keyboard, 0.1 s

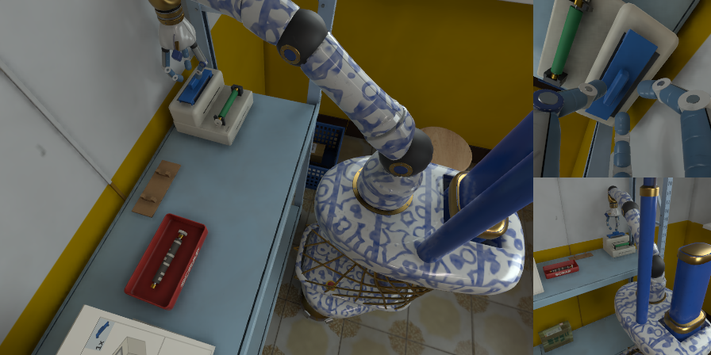R -224 542 665, 1 100 0, -94 1 33, 37, tips 0 -27 147, 23 13 146, -23 13 146. Base. Camera 715, -2 85 52, 100 2 0

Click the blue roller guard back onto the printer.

> d1 f7
